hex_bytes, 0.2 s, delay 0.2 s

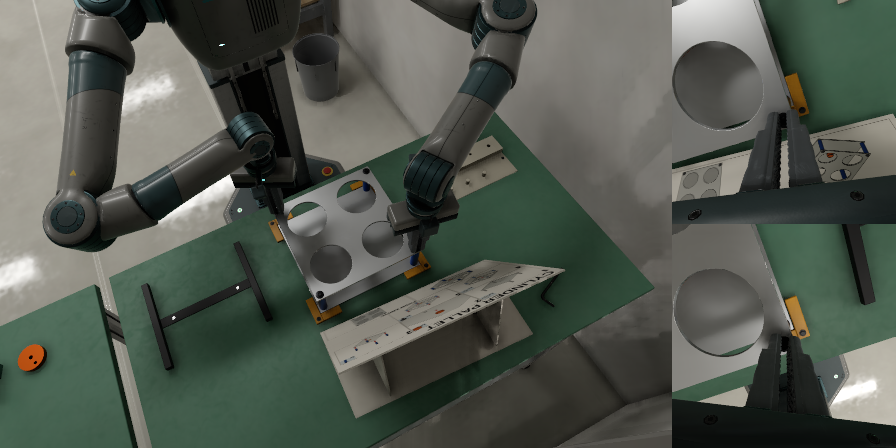R -208 913 556, 0 100 0, -100 0 5, 8. L 109 913 447, 0 100 0, 96 0 27, 8. Base. Camera 1013, -7 87 48, 100 7 0

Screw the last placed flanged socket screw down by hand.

800800800800800849D46800801800811805853D46800800800
